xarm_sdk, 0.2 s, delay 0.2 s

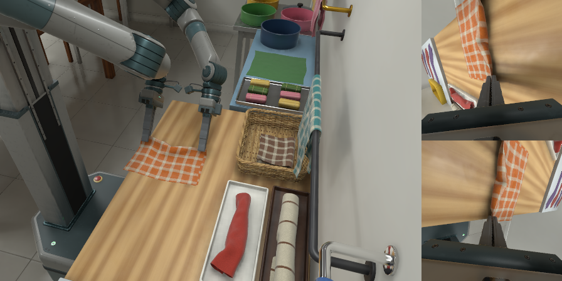R 349 -9 844, 2 -67 -75, 3 -74 67, 2. L 553 -1 844, 2 -66 -75, -2 75 -66, 2. Base. Camera 766 -798 1616, -17 73 -67, 97 25 3
right.set_servo_cartesian([348.6, -9.3, 843.8, 138.2, 0.0, 2.0])
right.set_gripper_position(15)
left.set_servo_cartesian([553.1, -1.3, 843.9, -138.4, 0.0, -178.1])
left.set_gripper_position(14)
base.move(0.0, 0.0, 0.0)

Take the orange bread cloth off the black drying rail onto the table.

right.set_servo_cartesian([348.2, -3.9, 840.6, 139.1, -0.1, 2.0])
right.set_gripper_position(0)
left.set_servo_cartesian([553.7, 4.1, 841.4, -139.1, 0.3, -178.2])
left.set_gripper_position(23)
base.move(0.0, -0.1, 0.0)
